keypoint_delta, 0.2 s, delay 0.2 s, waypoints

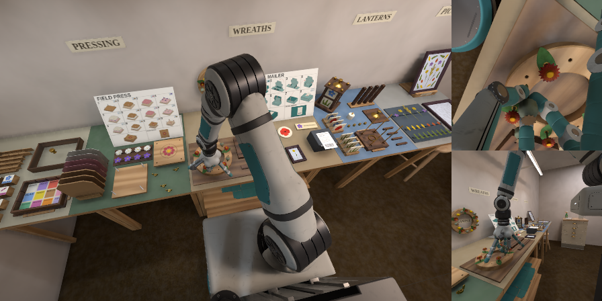R -70 854 476, 2 100 7, 20 -7 98, 3, tips 0 -9 146, 109 -36 133, 7 8 146, -6 8 146, -106 -34 136. Base. Camera 942, 0 83 56, 100 0 0

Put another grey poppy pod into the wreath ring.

R500501501500500504498500496t500500499i501500500m500499500r501500499l497499497 B500501500
